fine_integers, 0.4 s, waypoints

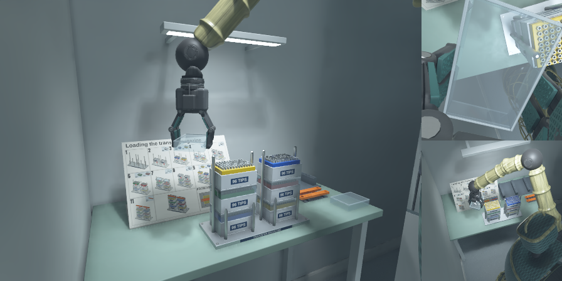R 672 -49 300, 1 0 -100, -83 -55 -1, 81. Base. Camera 216 389 423, 65 -74 -18, -75 -66 0
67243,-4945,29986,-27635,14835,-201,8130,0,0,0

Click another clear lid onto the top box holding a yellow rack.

64988,-9874,32956,-24591,19651,-207,6947,-1,2,2
